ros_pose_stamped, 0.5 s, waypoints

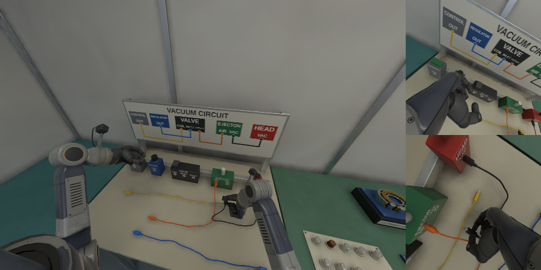R 470 -9 63, 18 80 -58, 1 -59 -81, 2, tips 18 34 107, 19 57 109, 6 44 65, -10 42 58, -22 41 52. L 471 340 275, 25 -78 -57, -83 -48 28, 15, tips 17 -26 106, 17 -68 108, 6 -43 74, -10 -40 66, -22 -39 60. Base. Camera 118 20 682, 80 17 -57, 21 -98 0
right_pose: {position: {x: 0.4700, y: -0.0091, z: 0.0634}, orientation: {x: -0.888, y: 0.037, z: -0.081, w: 0.452}}
right_gripper: {position: 0.0019}
right_thumb: {thumb_x: 0.0181, thumb_y: 0.0336, thumb_z: 0.1067}
right_index: {index_x: 0.0187, index_y: 0.0569, index_z: 0.1086}
right_middle: {middle_x: 0.0065, middle_y: 0.0442, middle_z: 0.0648}
right_ring: {ring_x: -0.0105, ring_y: 0.0423, ring_z: 0.0576}
right_little: {little_x: -0.0220, little_y: 0.0413, little_z: 0.0519}
left_pose: {position: {x: 0.4706, y: 0.3396, z: 0.2745}, orientation: {x: 0.797, y: -0.389, z: 0.321, w: 0.332}}
left_gripper: {position: 0.0147}
left_thumb: {thumb_x: 0.0167, thumb_y: -0.0259, thumb_z: 0.1061}
left_index: {index_x: 0.0171, index_y: -0.0680, index_z: 0.1077}
left_middle: {middle_x: 0.0065, middle_y: -0.0432, middle_z: 0.0741}
left_ring: {ring_x: -0.0098, ring_y: -0.0399, ring_z: 0.0660}
left_little: {little_x: -0.0215, little_y: -0.0387, little_z: 0.0600}
base: {forward: 0.0000, left: 0.0000, turn_left: 0.000}

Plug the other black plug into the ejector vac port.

right_pose: {position: {x: 0.5495, y: -0.0115, z: 0.0451}, orientation: {x: -0.885, y: 0.012, z: -0.090, w: 0.457}}
right_gripper: {position: 0.0005}
right_thumb: {thumb_x: 0.0201, thumb_y: 0.0547, thumb_z: 0.0937}
right_index: {index_x: 0.0228, index_y: 0.0369, index_z: 0.0936}
right_middle: {middle_x: 0.0065, middle_y: 0.0451, middle_z: 0.0639}
right_ring: {ring_x: -0.0104, ring_y: 0.0428, ring_z: 0.0566}
right_little: {little_x: -0.0217, little_y: 0.0413, little_z: 0.0516}
left_pose: {position: {x: 0.4720, y: 0.3396, z: 0.2739}, orientation: {x: 0.797, y: -0.389, z: 0.320, w: 0.332}}
left_thumb: {thumb_x: 0.0159, thumb_y: -0.0256, thumb_z: 0.1063}
left_index: {index_x: 0.0170, index_y: -0.0680, index_z: 0.1078}
left_middle: {middle_x: 0.0065, middle_y: -0.0436, middle_z: 0.0737}
left_ring: {ring_x: -0.0099, ring_y: -0.0399, ring_z: 0.0657}
left_little: {little_x: -0.0213, little_y: -0.0386, little_z: 0.0601}
base: {forward: -0.0001, left: 0.0000, turn_left: 0.000}
